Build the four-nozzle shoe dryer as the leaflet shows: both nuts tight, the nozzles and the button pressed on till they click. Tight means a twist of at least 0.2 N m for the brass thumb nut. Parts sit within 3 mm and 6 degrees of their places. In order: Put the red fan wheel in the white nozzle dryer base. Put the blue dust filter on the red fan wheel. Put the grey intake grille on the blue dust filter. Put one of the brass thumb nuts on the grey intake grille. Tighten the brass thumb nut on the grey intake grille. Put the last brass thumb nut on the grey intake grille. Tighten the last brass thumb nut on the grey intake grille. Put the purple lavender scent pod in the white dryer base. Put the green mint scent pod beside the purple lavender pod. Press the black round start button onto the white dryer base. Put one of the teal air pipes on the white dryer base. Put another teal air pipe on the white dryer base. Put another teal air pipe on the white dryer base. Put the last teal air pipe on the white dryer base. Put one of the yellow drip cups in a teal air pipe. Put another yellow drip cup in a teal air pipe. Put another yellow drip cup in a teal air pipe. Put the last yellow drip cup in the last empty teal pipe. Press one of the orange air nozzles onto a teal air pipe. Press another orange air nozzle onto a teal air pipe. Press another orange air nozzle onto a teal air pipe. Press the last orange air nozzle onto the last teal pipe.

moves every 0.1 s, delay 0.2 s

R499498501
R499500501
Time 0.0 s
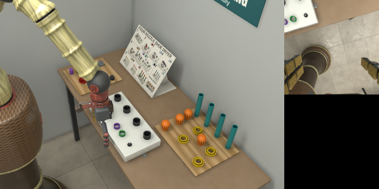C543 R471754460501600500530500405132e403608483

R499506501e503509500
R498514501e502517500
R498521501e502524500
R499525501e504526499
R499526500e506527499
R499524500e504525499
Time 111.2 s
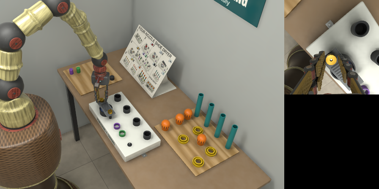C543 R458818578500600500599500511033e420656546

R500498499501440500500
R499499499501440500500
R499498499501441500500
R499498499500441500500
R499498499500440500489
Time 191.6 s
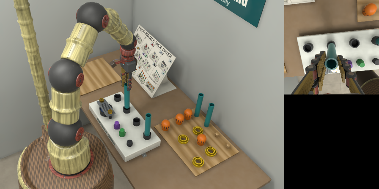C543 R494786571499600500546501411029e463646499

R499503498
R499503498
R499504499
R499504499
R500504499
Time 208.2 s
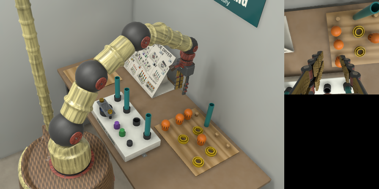C543 R572787567499600500547500412041e505669503

R553506481
R551508481
R547508482
R537508485
R524506490
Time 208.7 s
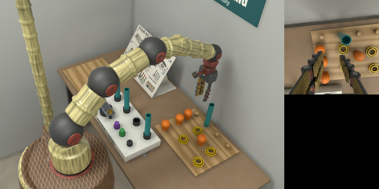C543 R597791559499600500547500412041e518682501

R511504495
hold
R499498499
hold
hold
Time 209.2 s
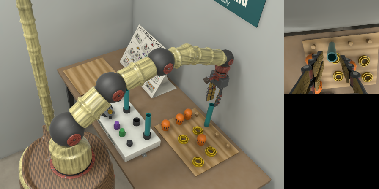C543 R609794556500600500547500411041e525691500

R499503498
R499508497
R498517497
R499521498
R498519499
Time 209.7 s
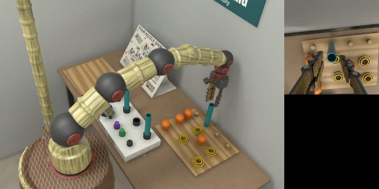C543 R609796555500600500547500411041e525692500

R498513499501500500485
R499505499
hold
R499498498
hold
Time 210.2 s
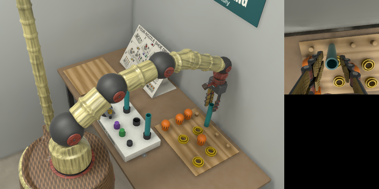C543 R609805556500600500547500411041e526696501

hold
hold
hold
R499498498500500500496
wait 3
R498498499
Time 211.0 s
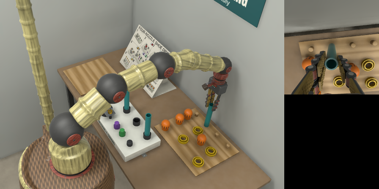C543 R609805555500600501547501412028e526697500

R498498498
hold
R498498498
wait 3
R499492499
R498484499
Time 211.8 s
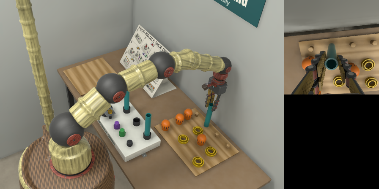C543 R609805555500600500547500411028e526696500

R496472498
R491465498
R477463497
R462466498
R450473497
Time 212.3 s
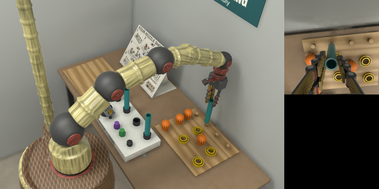C543 R607794555500600501547501411028e524690499

R446478497
R444483496499500501500
R444486497
R443488496
R443490496
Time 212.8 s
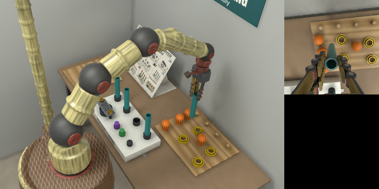C543 R579783553501600500547500412028e505663495

R442490496
R442492497
R442493497
R442495497
R443496496
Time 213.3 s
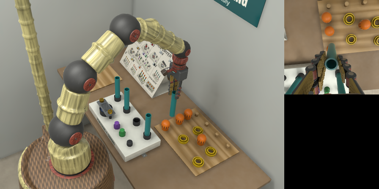C543 R553779551501600500547500412028e491651491

R442498496
R442500497
R443503497
R448506497
R454509497
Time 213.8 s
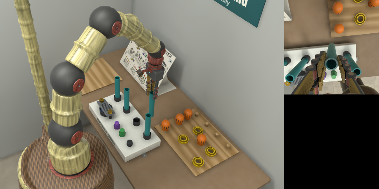C543 R521780549501600500547500412028e472641486

R468511497
R483511499
R494507499
Re503499506
hold
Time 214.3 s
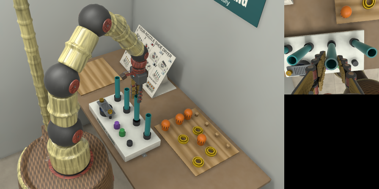C543 R507785548500600500547500412028e467641486

hold
hold
R499499498
R500502498
R500504498
